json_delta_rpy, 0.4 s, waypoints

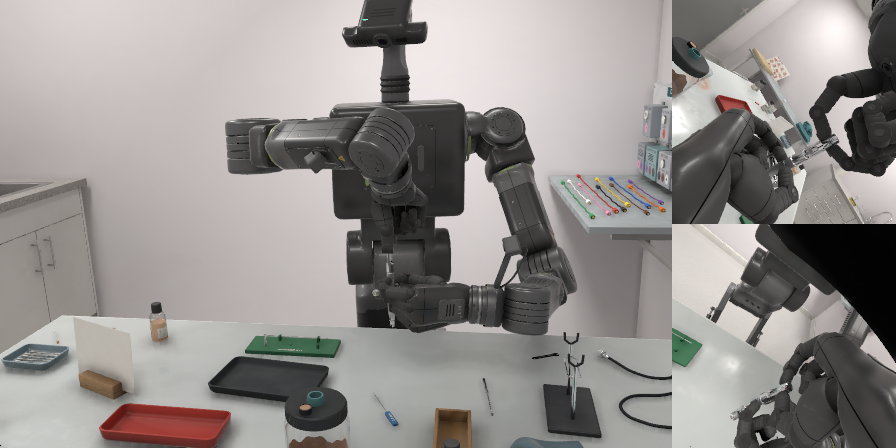R 439 -31 220, -6 4 -100, -97 22 6, 1, tips 17 34 106, 20 56 108, 7 45 63, -10 43 56, -22 42 51. L 436 -43 172, -67 -74 11, -74 67 2, 0, tips 18 -35 106, 19 -55 108, 7 -45 63, -10 -43 56, -22 -42 51. Base. Camera 1378 -68 502, -97 -5 -24, -4 100 -4

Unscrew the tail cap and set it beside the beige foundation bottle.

{"right": {"position": {"x": -0.8, "y": -0.3, "z": -0.8}, "rotation": {"roll": -0.5, "pitch": -0.8, "yaw": 14.2}, "grip": 0.00, "thumb": {"thumb_x": 1.1, "thumb_y": 8.7, "thumb_z": -4.4}, "index": {"index_x": 0.7, "index_y": -8.7, "index_z": -5.0}, "middle": {"middle_x": 0.0, "middle_y": 0.0, "middle_z": -0.1}, "ring": {"ring_x": -0.1, "ring_y": 0.2, "ring_z": -0.1}, "little": {"little_x": 0.5, "little_y": -0.4, "little_z": 0.3}}, "left": {"position": {"x": -0.2, "y": 0.3, "z": 0.0}, "rotation": {"roll": 0.1, "pitch": 0.0, "yaw": 0.0}, "thumb": {"thumb_x": 2.8, "thumb_y": -19.0, "thumb_z": -10.1}, "index": {"index_x": 5.1, "index_y": 21.0, "index_z": -19.0}, "middle": {"middle_x": 0.0, "middle_y": -0.1, "middle_z": 0.0}, "ring": {"ring_x": -0.5, "ring_y": 0.5, "ring_z": 0.7}, "little": {"little_x": 0.5, "little_y": 0.0, "little_z": 0.4}}}
